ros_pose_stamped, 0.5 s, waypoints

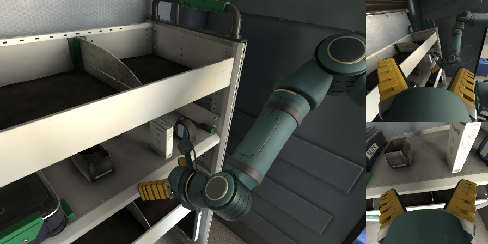R 625 51 844, 91 0 -42, 0 -100 0, 87. L 458 356 1139, 45 -89 -7, -82 -38 -42, 87. Camera 322 317 1261, 57 -62 -54, -71 -70 5
right_pose: {position: {x: 0.6250, y: 0.0514, z: 0.8441}, orientation: {x: -0.844, y: -0.002, z: -0.537, w: 0.001}}
right_gripper: {position: 0.0869}
left_pose: {position: {x: 0.4585, y: 0.3562, z: 1.1390}, orientation: {x: 0.526, y: -0.508, z: 0.644, w: 0.225}}
left_gripper: {position: 0.0870}

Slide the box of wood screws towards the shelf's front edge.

right_pose: {position: {x: 0.6864, y: 0.1348, z: 0.8450}, orientation: {x: -0.846, y: -0.005, z: -0.532, w: 0.002}}
right_gripper: {position: 0.0872}
left_pose: {position: {x: 0.4583, y: 0.3561, z: 1.1391}, orientation: {x: 0.526, y: -0.508, z: 0.644, w: 0.224}}
left_gripper: {position: 0.0871}
